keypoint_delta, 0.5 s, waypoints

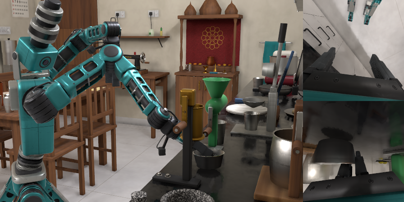R 189 414 1153, 80 60 2, -19 22 96, 14. L -160 205 1419, 0 100 0, -38 0 93, 94. Camera 456, 0 20 98, 100 1 0

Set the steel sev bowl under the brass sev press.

R448501470496503501504497475 L500500500
